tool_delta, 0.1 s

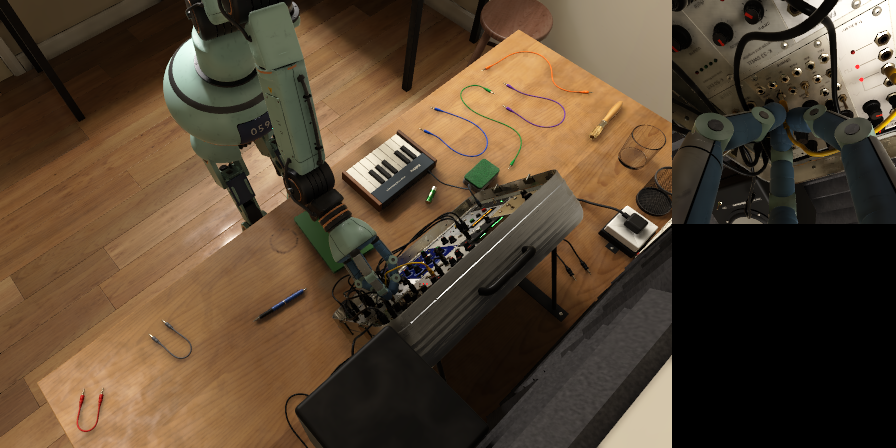R 71 876 361, 57 35 -75, 60 -80 8, 1, tips 0 -7 146, 4 8 145, -9 3 146. Base. Camera 1099, -2 87 50, 100 3 0

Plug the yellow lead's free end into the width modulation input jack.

R500500502500500500507t500515492i484485487m521490486 B500500500
